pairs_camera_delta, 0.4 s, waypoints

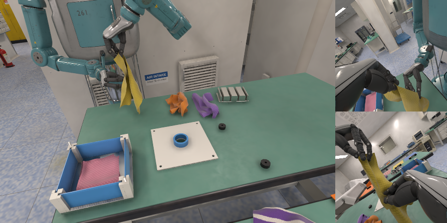R -178 -128 797, 98 16 -6, -14 58 -80, 0, tips 15 36 126, 24 47 125, 5 49 126. L -183 -213 696, 1 71 71, 94 -25 24, 0, tips 12 -42 124, 25 -46 124, 2 -49 126. Base. Camera 503, -8 -81 -57

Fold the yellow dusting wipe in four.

R: position x=-14 y=+2 z=-2 rotation rx=-1.3 ry=-10.6 rz=-7.1 grip=+1 thumb thumb_x=+3 thumb_y=+25 thumb_z=-9 index index_x=-4 index_y=-10 index_z=-4 middle middle_x=+0 middle_y=-8 middle_z=-4 | L: position x=-3 y=-1 z=+2 rotation rx=+0.1 ry=-7.2 rz=-4.4 thumb thumb_x=+5 thumb_y=-19 thumb_z=-8 index index_x=-5 index_y=+9 index_z=-4 middle middle_x=+2 middle_y=+8 middle_z=-4
